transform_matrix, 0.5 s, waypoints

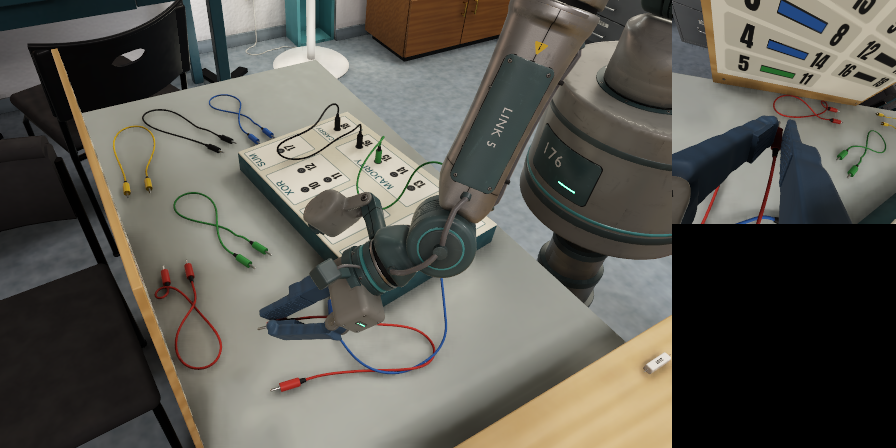R 738 130 848, 74 -27 -62, -20 -96 18, 9. Base. Camera 822 519 1402, -28 -66 -70, -93 37 3
matrix: 0.643 -0.203 0.739 0.738 0.009 -0.962 -0.272 0.130 0.766 0.182 -0.617 0.848; gripper: 0.009
base: 0.000 0.000 0.000

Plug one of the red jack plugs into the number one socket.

matrix: 0.835 -0.331 0.439 0.712 -0.174 -0.916 -0.361 0.118 0.522 0.226 -0.822 0.897; gripper: 0.000
